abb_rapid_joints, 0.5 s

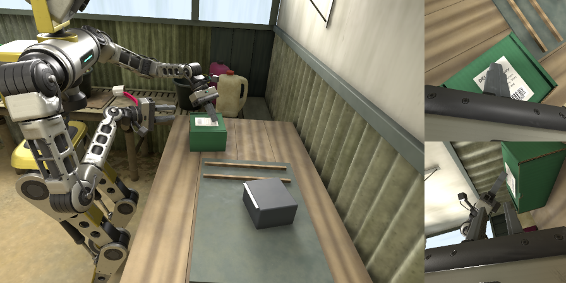R joints 10 16 -73 127 -52 -61 -29, 351 64 154, 90 42 -10, -11 0 -99, 30. L joints 46 43 -50 104 -117 62 -3, 518 116 105, 42 -49 -76, -76 -65 0, 0. Torso joints 407. Base. Camera 403 -837 581, 10 85 -52, 100 -8 5
T_ROB_R: MoveAbsJ [10.4,16.4,-72.5,127.4,-52.1,-61.0,-29.1], vmax, fine, tool0;
T_ROB_R: g_MoveTo 30.3;
T_ROB_L: MoveAbsJ [46.1,42.9,-50.4,104.0,-116.9,61.9,-3.2], vmax, fine, tool0;
T_ROB_L: g_MoveTo 0.0;
Set_torso [406.9];
Set_base [0.0,0.0,0.0];

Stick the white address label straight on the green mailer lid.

T_ROB_L: MoveAbsJ [44.8,43.3,-50.2,112.6,-128.7,67.1,16.4], vmax, fine, tool0;
T_ROB_L: g_MoveTo 22.9;
